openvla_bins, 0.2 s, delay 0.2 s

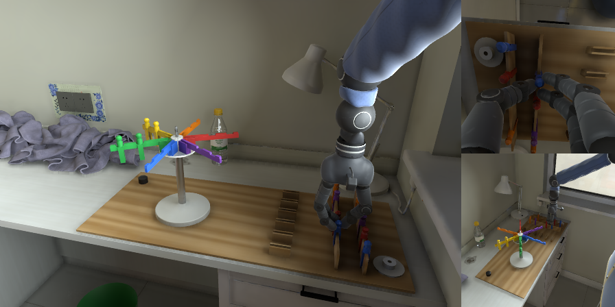R 260 160 779, 1 91 41, -97 -9 24, 3, tips 0 -13 176, 15 15 178, -15 9 175. Base. Camera 558, -1 -91 -41

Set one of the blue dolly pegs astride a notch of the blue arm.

115 96 115 128 128 128 0 128 128 128 128 126 127 128 128 128 128 128 128
